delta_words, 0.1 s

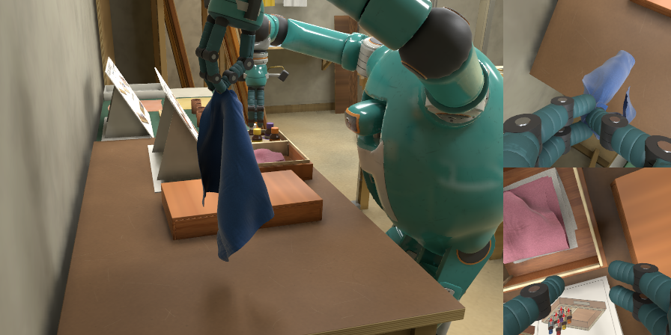R 11 321 1251, 0 100 1, 0 1 -100, 35, tips 0 -27 145, 12 25 146, -12 26 146. L -50 134 748, -27 96 -9, 75 26 60, 0, tips 0 8 145, 12 -1 147, -12 -2 145. Base. Camera 502, 0 34 94, 100 0 0

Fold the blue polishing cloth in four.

R right 0 tipaway 0 open 1t500500500i500500500m500500500 L away 1 tipaway 0t500475485i500521488m500517490 B490528522
